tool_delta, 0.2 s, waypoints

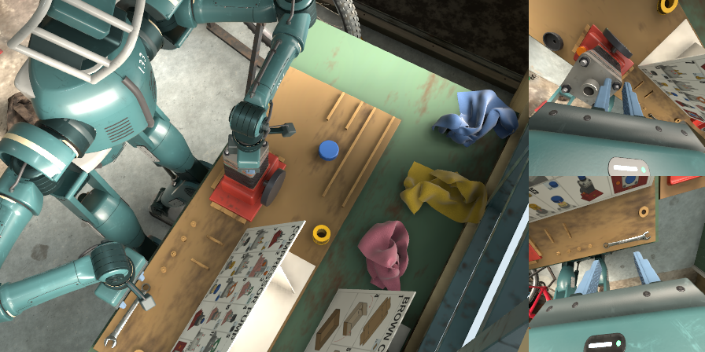R -295 1481 393, -1 100 1, -51 1 -86, 58. L -42 1469 681, 0 100 0, -3 0 -100, 21. Base. Camera 1696, -1 91 40, 100 1 0

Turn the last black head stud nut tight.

R500500500 L500500500500500454479 B500500500
